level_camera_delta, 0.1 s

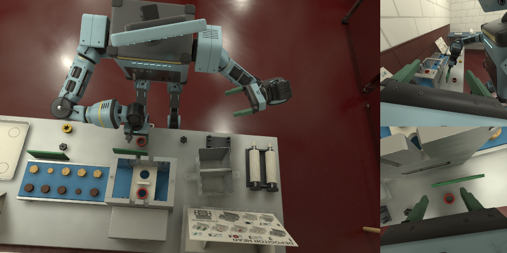R -160 1318 498, -1 97 -26, -100 1 5, 78. L 241 985 544, -96 18 -22, -16 28 94, 110. Base. Camera 1506, 7 91 40, 100 -7 0

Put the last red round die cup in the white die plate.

R499533520518500499500 L500500500 B500500500
